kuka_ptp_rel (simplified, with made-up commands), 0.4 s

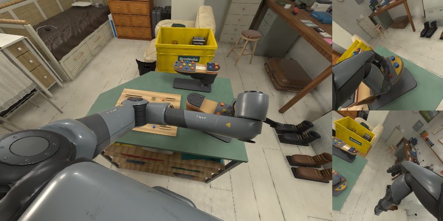R joints 61 91 -13 112 92 -99 38, 505 -335 1282, 0 0 -100, 100 0 0, 96, tips 17 -13 122, 29 106 123, 6 107 125, -18 107 121. L joints 55 13 -66 101 20 -94 76, 511 -138 906, 0 0 -100, -99 13 0, 0, tips 17 -35 108, 25 -54 109, 6 -44 75, -13 -40 66. Torso joints 620. Base. Head 21 53. Camera 120 27 1367, 57 22 -79, 36 -93 0

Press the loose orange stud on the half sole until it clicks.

R: PTP_REL {A1 0.28, A2 -0.36, A3 -0.41, A4 -0.32, A5 -0.32, A6 -0.06, A7 -0.14}
L: PTP_REL {A1 -0.60, A2 -0.05, A3 -0.71, A4 -0.88, A5 -0.58, A6 1.17, A7 0.15}
L: SET_thumb({thumb_x 0.7, thumb_y -1.0, thumb_z -1.5})
L: SET_index({index_x -0.4, index_y 0.8, index_z -1.7})
L: SET_middle({middle_x 0.0, middle_y 0.0, middle_z -2.6})
L: SET_ring({ring_x 0.1, ring_y 0.1, ring_z -2.5})
